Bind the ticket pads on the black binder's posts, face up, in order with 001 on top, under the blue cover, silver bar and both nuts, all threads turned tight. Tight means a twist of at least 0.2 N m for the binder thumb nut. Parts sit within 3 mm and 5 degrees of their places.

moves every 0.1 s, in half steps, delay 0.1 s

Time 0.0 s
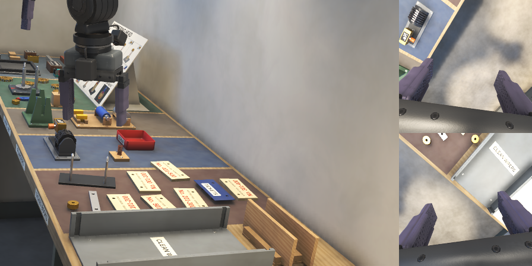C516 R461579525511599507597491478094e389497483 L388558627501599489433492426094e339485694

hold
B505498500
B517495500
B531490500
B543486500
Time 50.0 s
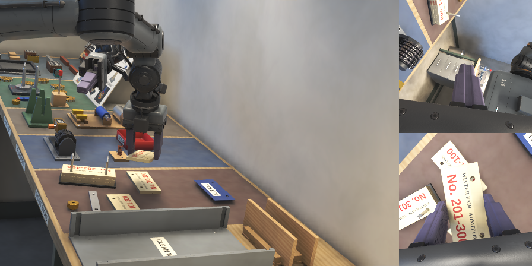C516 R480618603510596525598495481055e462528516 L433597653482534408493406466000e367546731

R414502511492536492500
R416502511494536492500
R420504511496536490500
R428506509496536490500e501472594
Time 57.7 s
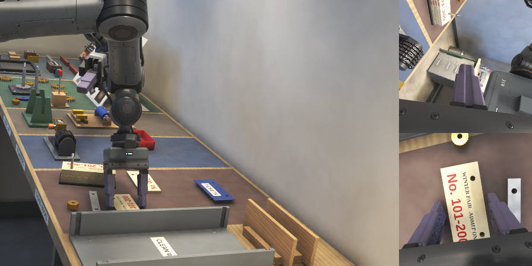C516 R478641573516591462408500461066e465529545 L433597653482534408493406466000e367546731

R500500500500500500460
R500500500500500500460
R500500500500500500460
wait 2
R500500500500500500460
R500498500500500500490
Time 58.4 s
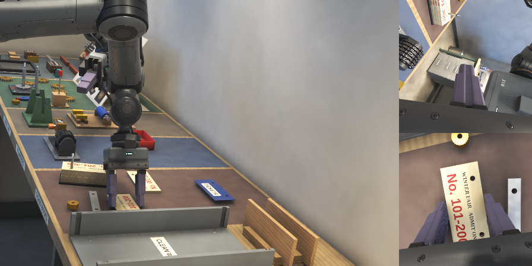C516 R478641573516591462408500461055e465529545 L433597653482534408493406466000e367546731

R500482500500500500490
R498462502500498500490
R490442512502488502500
R482428524504478504500e480434494
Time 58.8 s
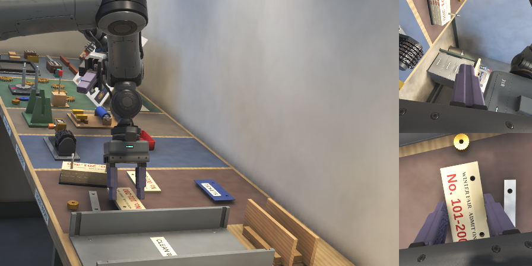C516 R477635573517591462409500460055e465527544 L433597653482534408493406466000e367546731

R474424532506470504500e472420498
R468430540508466504500e472432496
R457454552508464504500e480458508
R447480565508464502500e488480530
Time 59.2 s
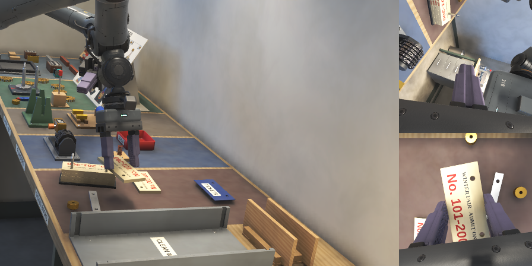C516 R471619581522593472421501439055e459512543 L433597653482534408493406467000e367546731

R443496571506464500500e493490546
R443500571506464500500e491494552
R443504567506462500500e491498550
R451506561506462498500e491500548
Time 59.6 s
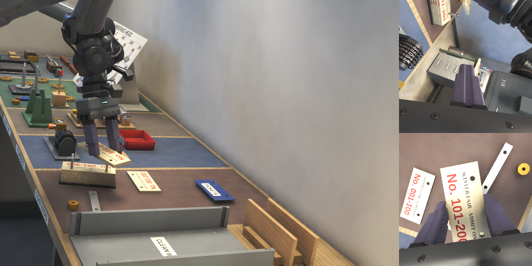C516 R457618599529594485444504417055e456508554 L433597653482534408493406466000e367546731

R465508546504464496500e492500536
R478510530504464496500e496502518
R490508516504464494500e504508500
R498504508502462494500e508510488
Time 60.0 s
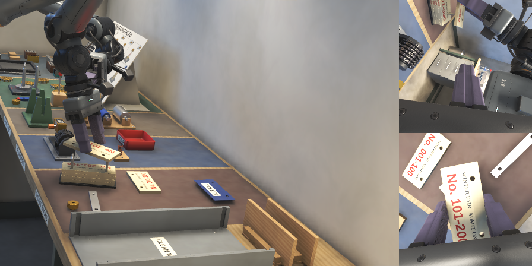C516 R451620606535594496467508406055e455509560 L433597653482534408493406466000e367546731

R500502504494458496500
R500500500486456498500
R500498500484458500500
R500498500484464500500
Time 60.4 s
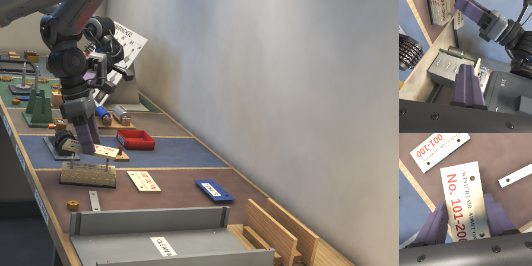C516 R451621607537593502499502400055e456509558 L433597653482534408493406466000e367546731

R502500500490476498500
R502500500496488500500
R500500500498496500500
hold
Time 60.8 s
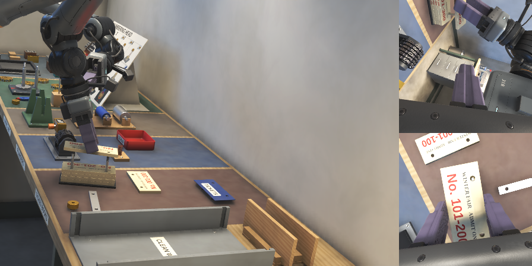C516 R451620607537593501515496401055e456509558 L433597653482534408493406466000e367546731

R500500500500500500500
hold
hold
R500502500
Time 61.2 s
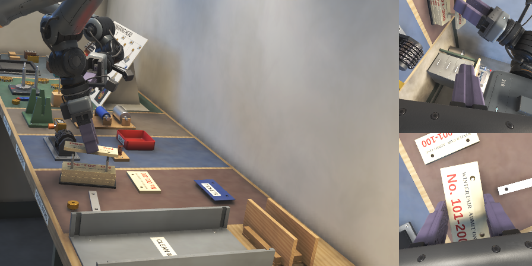C516 R451620607537593501515495401055e456509559 L433597653482534408493406466000e367546731

R500504500
R500508500
R500510500
R500512500
